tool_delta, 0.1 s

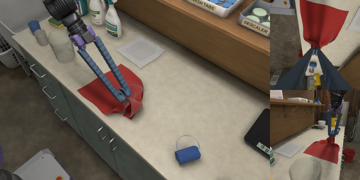R -58 762 557, 48 82 -31, 70 -14 70, 2. Camera 882, -1 80 60, 100 1 0

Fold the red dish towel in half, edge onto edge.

R498490461501514499498
